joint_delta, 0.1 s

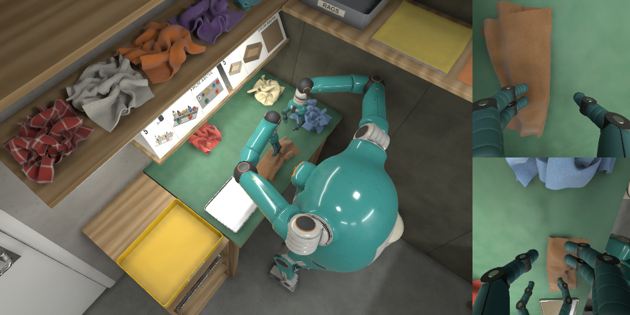R joints 41 80 -33 116 -89 81 42, 383 -311 103, 0 21 -98, -100 0 0, 40, tips 0 -29 146, 12 28 147, -12 28 147. L joints 88 4 -71 69 -106 88 81, 408 -151 56, 1 -1 -100, 100 -1 1, 70, tips 0 44 146, 12 -43 146, -12 -43 147. Torso joints 477. Base. Camera 11 637 1422, 30 -41 -86, -79 -61 1

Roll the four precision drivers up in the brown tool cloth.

R500500500500500500500499t500500500i500500500m500500500 L491498491526496505532499t500500500m500500500 B500500500
